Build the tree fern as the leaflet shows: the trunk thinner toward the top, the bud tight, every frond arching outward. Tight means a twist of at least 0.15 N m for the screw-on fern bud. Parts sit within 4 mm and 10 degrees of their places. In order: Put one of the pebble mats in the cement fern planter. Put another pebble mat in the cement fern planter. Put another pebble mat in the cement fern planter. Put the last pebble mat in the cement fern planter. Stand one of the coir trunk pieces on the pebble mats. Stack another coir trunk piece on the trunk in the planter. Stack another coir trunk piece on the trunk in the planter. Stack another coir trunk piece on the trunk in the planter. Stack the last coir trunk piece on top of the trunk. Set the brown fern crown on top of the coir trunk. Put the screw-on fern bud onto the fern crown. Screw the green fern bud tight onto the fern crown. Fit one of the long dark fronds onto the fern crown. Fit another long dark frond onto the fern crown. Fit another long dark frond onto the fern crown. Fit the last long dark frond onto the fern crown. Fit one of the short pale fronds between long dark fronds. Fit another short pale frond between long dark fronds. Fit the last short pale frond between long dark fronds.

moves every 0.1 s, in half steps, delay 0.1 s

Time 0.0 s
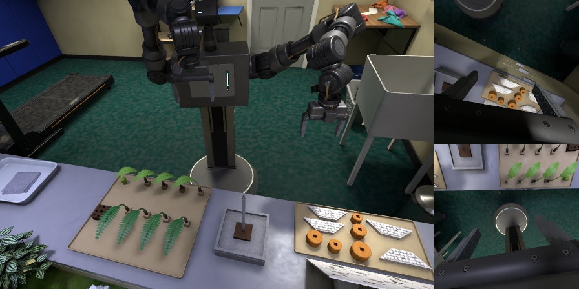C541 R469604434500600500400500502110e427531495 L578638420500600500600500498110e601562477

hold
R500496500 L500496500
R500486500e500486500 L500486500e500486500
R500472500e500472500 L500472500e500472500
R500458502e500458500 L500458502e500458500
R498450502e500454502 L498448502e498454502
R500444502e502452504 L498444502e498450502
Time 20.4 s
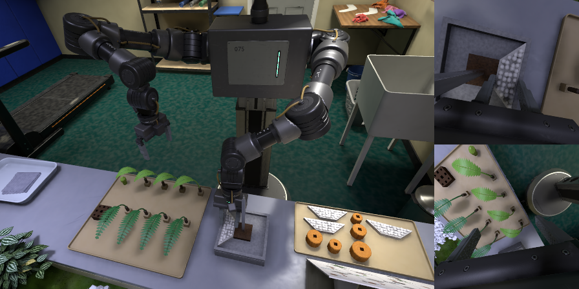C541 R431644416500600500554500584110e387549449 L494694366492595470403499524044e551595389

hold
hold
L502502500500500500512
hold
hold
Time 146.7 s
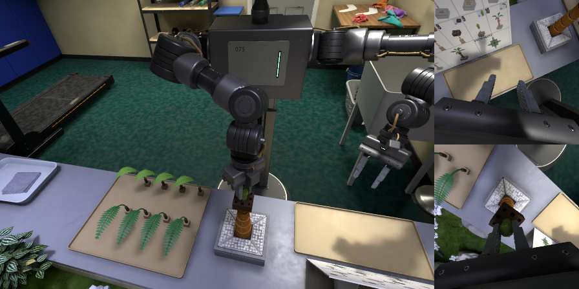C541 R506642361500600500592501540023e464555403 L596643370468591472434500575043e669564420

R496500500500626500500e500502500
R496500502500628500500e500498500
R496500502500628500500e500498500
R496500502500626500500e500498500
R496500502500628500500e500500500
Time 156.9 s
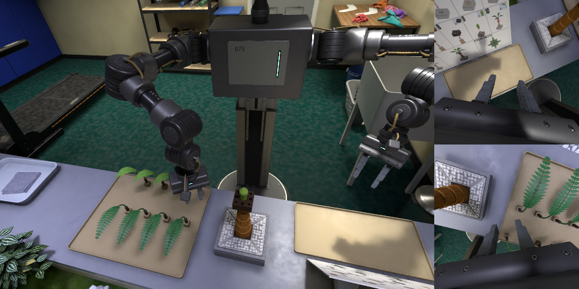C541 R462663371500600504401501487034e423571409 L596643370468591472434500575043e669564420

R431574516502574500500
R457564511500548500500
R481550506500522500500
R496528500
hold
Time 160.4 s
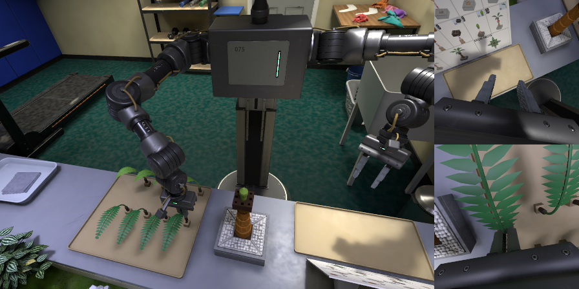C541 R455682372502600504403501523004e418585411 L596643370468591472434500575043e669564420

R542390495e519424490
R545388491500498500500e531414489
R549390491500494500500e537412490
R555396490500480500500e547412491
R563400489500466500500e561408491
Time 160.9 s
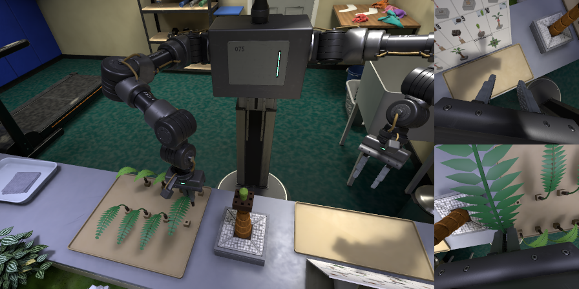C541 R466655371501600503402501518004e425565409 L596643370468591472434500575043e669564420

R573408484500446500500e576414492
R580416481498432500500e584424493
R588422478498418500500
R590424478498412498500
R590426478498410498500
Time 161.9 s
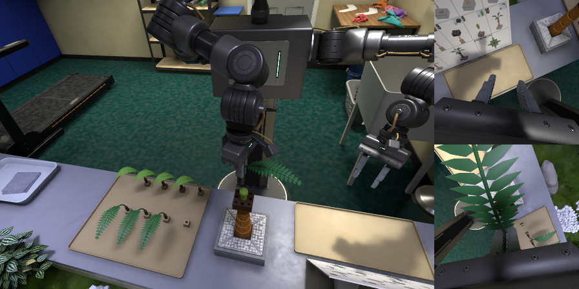C541 R506619361500600501455501411004e466537410 L596643370468591472434500575043e669565420

R537540490500460498500
R513546494
R500530498
R498512502500500500500
hold
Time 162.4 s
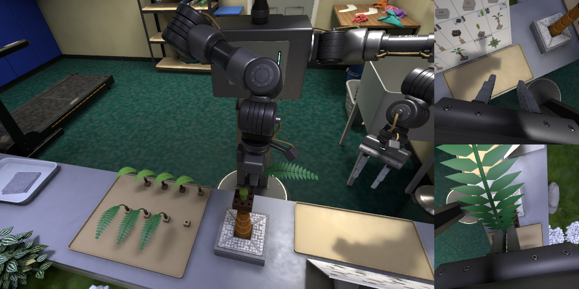C541 R513626359500600501477501403004e475541408 L596643370468591472434500575043e669565420

hold
R500500500
R498512500
R494528501
R494540503498500500500
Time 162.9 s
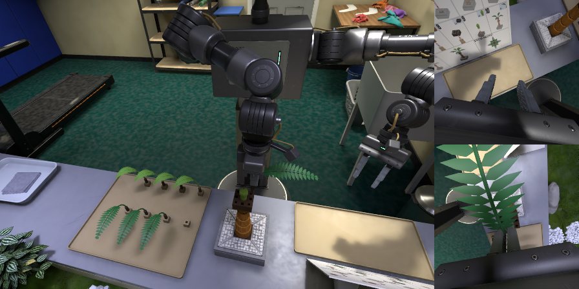C541 R513628360500600501477501403004e474542408 L596643370468591472434500575043e669565420

R496540502
R498532500
R500524500
R500514500
hold
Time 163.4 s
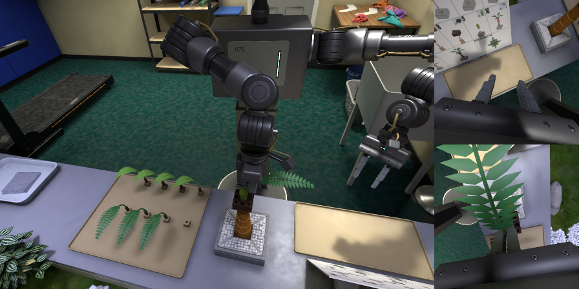C541 R512636360500600500477500403004e473547406 L596643370468591472434500575043e669565420

hold
hold
R500508502
R500516502
R500522502
R500520502502500500500
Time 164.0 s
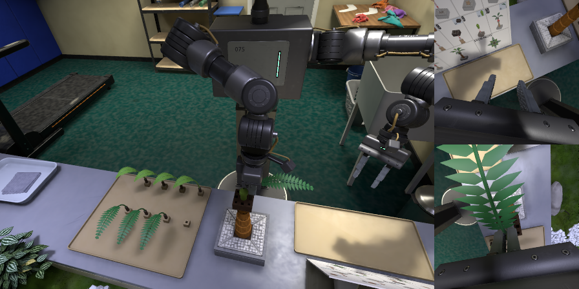C541 R512638360500600500477500403004e473548405 L596643370468591472434500575043e669565420

R500512502
R500504502
hold
hold
R500504502502500500510
hold
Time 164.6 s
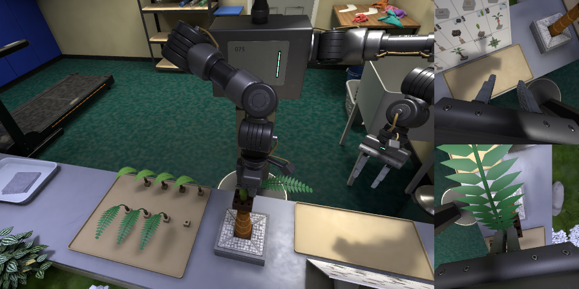C541 R512639360500600500477500403004e473549405 L596643370468591472434500575043e669565420

hold
hold
R498498498
R500476498
R500448500
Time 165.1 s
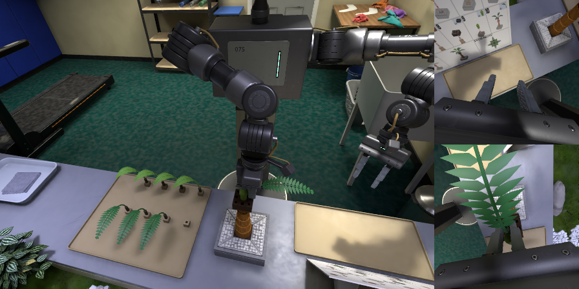C541 R512639360500600501477501403014e473549405 L596643370468591472434500575043e669565420

R500414502
R494402503498502500500e503436528
R465432508500520500500e472450519
R431488516500538502500
R406538520502552502500
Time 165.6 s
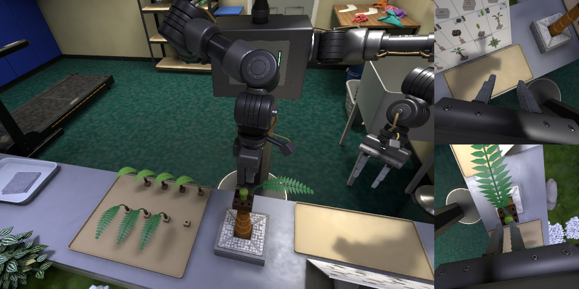C541 R507623361499600500466500406014e468538409 L597643370468590472434500575043e669564420

R398562521502554500500
R398572521502556500500
R400574523500556502500
R404574525500554502500e404546503
R404572525502554500500e410544508
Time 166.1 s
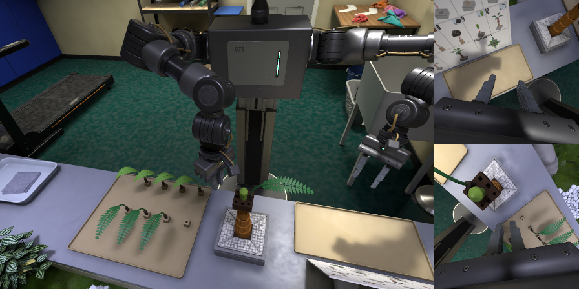C541 R482640366499600501427500432014e442549407 L596643370468591472434500575043e669564420

R400574523502556500500
R400574523502556502500
R400574523502556502500
R400574523502556500500
R402572523500554500500
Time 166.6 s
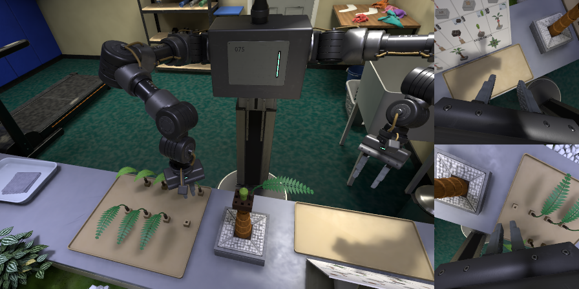C541 R458658372500600504404501473014e421562411 L596643370468591472434500575043e669565421

R402572523500554500500e429548532
R402572523500554500500
R406568520500552500500
R426556518502542500500
R447540512500530500500
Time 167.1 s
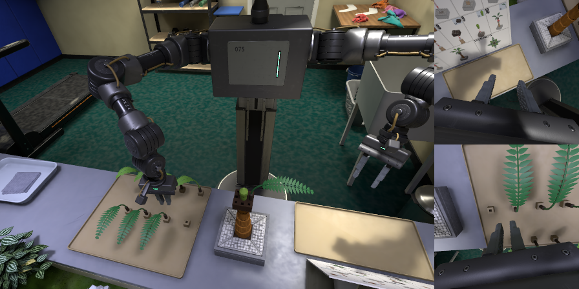C541 R435675377502600504401501516014e406574419 L596643370468591472434500575043e669565421

R473520507500516500500
R490506503
R500500500
R500500500500500502500
R500500500
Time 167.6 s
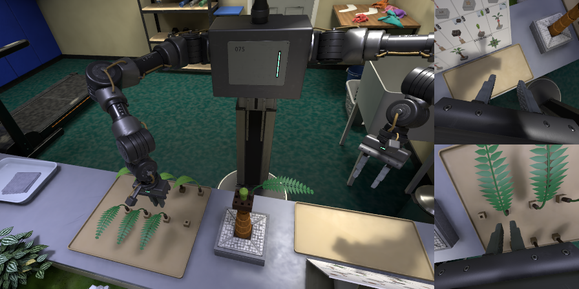C541 R432678378502600504403501523014e404576420 L596643370468591472434500575043e669564420

hold
R500510500500500500504
R500530498
R500552498
R500570498
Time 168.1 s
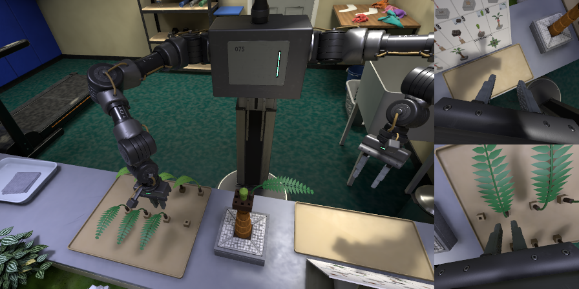C541 R432683378501600504403500523018e405580419 L596643370468591472434500575043e669564420

R500572500e515544490
R500560502e513540491
R500538500e508530495
Re500522500
R500502500
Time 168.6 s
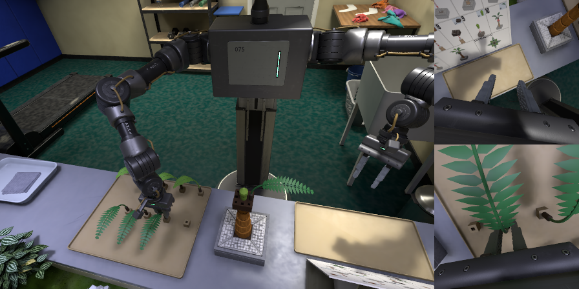C541 R432695378501600504403500523018e408588418 L596643370468591472434500575043e669565420

hold
hold
R500500500500500500482
hold
hold
hold
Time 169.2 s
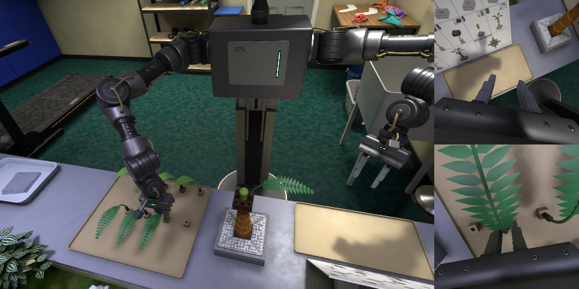C541 R432695378501600504403500523007e407589418 L596643370468591472434500575043e669565420

hold
hold
R500496500
R500476500
R504450500
R528428497
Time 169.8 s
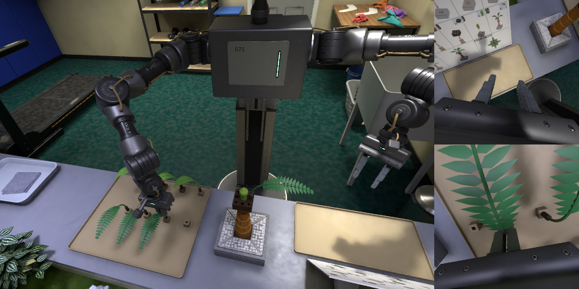C541 R432691378501600504403500523004e406586419 L596643370468591472434500575043e669565420

R553418492e516446484
R577414486
R584418481
R592422476500500500500
R589424472
